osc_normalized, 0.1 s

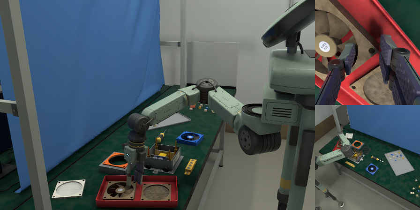R 697 53 41, 7 14 -99, -46 -88 -16, 35. Base. Camera 240 1002 712, 32 -89 -31, -94 -34 -2

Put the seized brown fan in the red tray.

[0.000, 0.000, 0.000, 0.000, 0.000, 0.000, 0.29, 0.000, 0.000, 0.000]
